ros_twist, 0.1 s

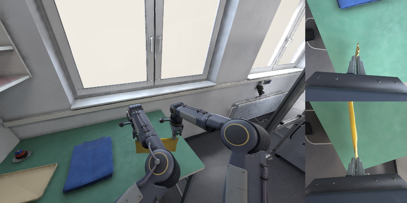R 561 -146 217, 0 0 -100, 100 7 0, 2. L 546 81 217, 0 -1 -100, 100 6 0, 2. Base. Camera 65 -2 769, 87 -1 -49, -1 -100 0

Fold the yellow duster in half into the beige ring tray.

right_twist: {linear: {x: -0.138, y: 0.177, z: -0.010}, angular: {x: 0.00, y: 0.02, z: -0.46}}
right_gripper: {position: 0.003}
left_twist: {linear: {x: -0.038, y: 0.177, z: -0.003}, angular: {x: 0.05, y: -0.01, z: -0.46}}
left_gripper: {position: 0.003}
cmd_vel: {linear: {x: 0.000, y: 0.000}, angular: {z: 0.00}}
